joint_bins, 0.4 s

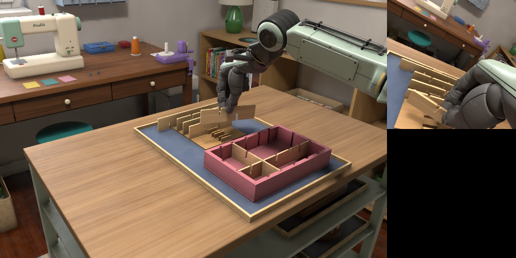R joints 0 12 89 -17 -63 31, 685 -35 976, 10 3 -99, 88 -46 8, 0, tips 19 49 148, 30 66 150, 9 66 149, -14 51 68. Torso joints 836. Base. Camera 162 652 1330, 61 -65 -44, -72 -69 2

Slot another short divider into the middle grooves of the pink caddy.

99 120 139 69 71 234 0 128 128 128 128 128 128 128 128 128 128 128 128 128 128 128 128
